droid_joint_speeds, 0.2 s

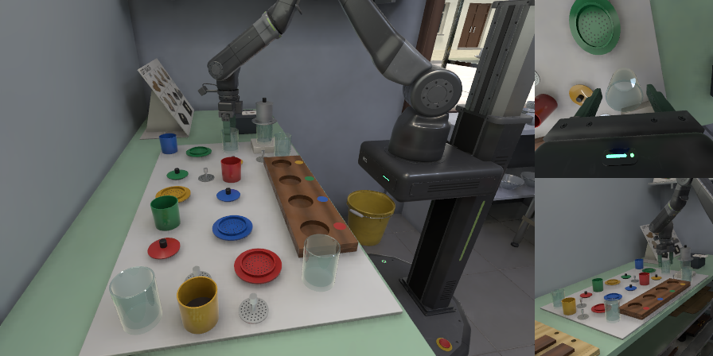R joints 21 55 71 0 54 -6, 583 -270 73, 0 0 -100, -25 -97 0, 81. Torso joints 481. Base. Camera 620 716 409, -15 -87 -46, -99 16 1

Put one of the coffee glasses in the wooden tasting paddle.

[0.00, 0.01, -0.01, 0.00, 0.00, 0.00, 0.52, 0.000, 0.000, 0.000, 0.00]
